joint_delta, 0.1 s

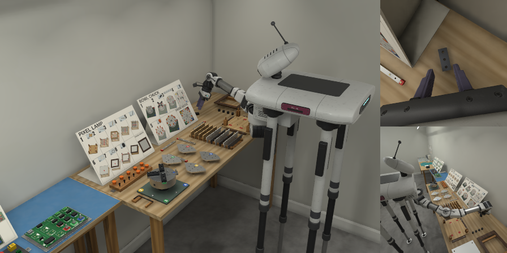R joints 59 87 -69 49 -87 91 -55, 853 -333 920, 27 29 -92, 71 -70 -1, 41. Torso joints 581. Base. Camera -585 1829 2063, 51 -73 -45, -82 -57 -2

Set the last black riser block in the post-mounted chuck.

R492497497492498494499500 B500500500
